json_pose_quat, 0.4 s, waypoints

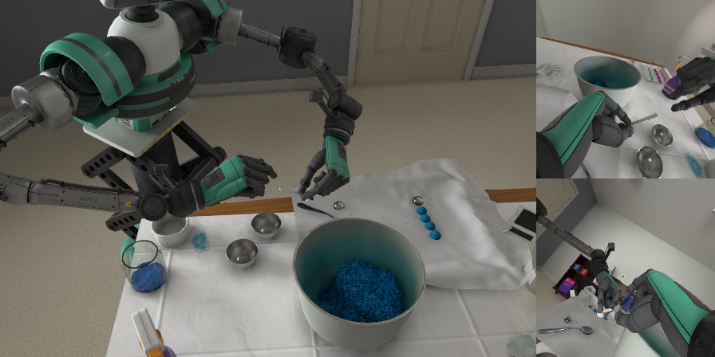R 488 -195 209, 51 60 -61, 40 46 79, 17, tips 15 24 125, 15 69 126, 6 44 74, -10 40 66, -21 39 60. L 546 -127 146, -47 -59 -66, -78 63 -1, 0, tips 15 -39 124, 17 -55 125, 6 -45 63, -10 -43 56, -22 -42 51. Camera 805 -731 763, -38 65 -66, 89 46 -5
{"right": {"position": [0.488, -0.195, 0.209], "rotation": [0.149, 0.312, 0.842, 0.414], "gripper": 0.017, "thumb": [0.015, 0.024, 0.125], "index": [0.015, 0.069, 0.126], "middle": [0.006, 0.044, 0.074], "ring": [-0.010, 0.040, 0.066], "little": [-0.021, 0.039, 0.060]}, "left": {"position": [0.546, -0.127, 0.146], "rotation": [0.370, 0.391, -0.822, 0.184], "gripper": 0.000, "thumb": [0.015, -0.039, 0.124], "index": [0.017, -0.055, 0.125], "middle": [0.006, -0.045, 0.063], "ring": [-0.010, -0.043, 0.056], "little": [-0.022, -0.042, 0.051]}}

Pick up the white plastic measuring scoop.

{"right": {"position": [0.505, -0.176, 0.190], "rotation": [0.150, 0.313, 0.842, 0.414], "thumb": [0.015, 0.024, 0.124], "index": [0.014, 0.070, 0.125], "middle": [0.006, 0.043, 0.075], "ring": [-0.010, 0.040, 0.067], "little": [-0.021, 0.040, 0.060]}, "left": {"position": [0.539, -0.138, 0.155], "rotation": [0.394, 0.412, -0.796, 0.202], "thumb": [0.016, -0.050, 0.121], "index": [0.018, -0.046, 0.122]}}
